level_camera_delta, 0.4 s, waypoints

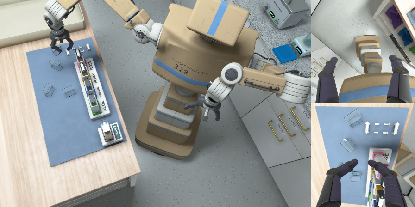R -387 1090 768, -6 100 -3, 93 7 35, 23, tips 0 -21 146, 0 19 146. L 300 959 378, 0 100 0, -95 0 32, 126, tips 0 75 146, 0 -74 147. Base. Camera 1269, 9 91 40, 100 -10 0

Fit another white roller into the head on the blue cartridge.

R471583584499507507500t500500500i500501500 L500500500 B500500500
